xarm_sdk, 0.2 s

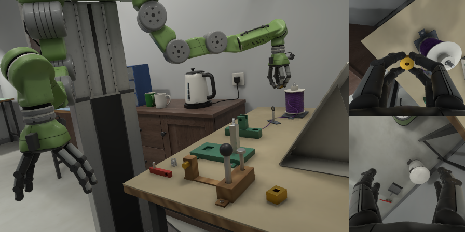R 461 -314 80, 0 0 -100, 57 82 0, 126, tips 18 -74 147, 18 74 147, -18 74 147, -18 -74 147. L 292 721 134, 0 1 -100, 97 -25 0, 5, tips 19 11 146, 18 -10 146, -18 -11 146, -18 11 146. Base. Camera 1053 -365 322, -82 52 -22, 55 82 -12
right.set_servo_cartesian([460.8, -314.0, 79.6, 179.9, 0.1, 145.4])
right.set_gripper_position(850)
right.move_thumb(18.4, -73.8, 146.7)
right.move_index(18.4, 73.7, 146.7)
right.move_middle(-18.4, 73.7, 146.7)
right.move_ring(-18.4, -73.7, 146.7)
left.set_servo_cartesian([292.4, 720.9, 133.6, -179.8, -0.3, 75.3])
left.set_gripper_position(36)
left.move_thumb(18.8, 11.1, 145.9)
left.move_index(18.4, -10.3, 145.5)
left.move_middle(-18.4, -10.6, 145.8)
left.move_ring(-18.4, 11.3, 145.8)
base.move(0.0, 0.0, 0.0)

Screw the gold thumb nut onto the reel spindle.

right.set_servo_cartesian([460.4, -314.1, 79.8, 179.9, 0.1, 145.4])
left.set_servo_cartesian([334.3, 712.5, 165.7, -179.8, -0.2, 72.2])
left.set_gripper_position(0)
left.move_thumb(18.6, 6.4, 143.9)
left.move_index(18.4, -3.2, 142.4)
left.move_middle(-18.4, -2.7, 142.8)
left.move_ring(-18.4, 3.0, 142.0)
base.move(-0.2, 0.0, 0.0)
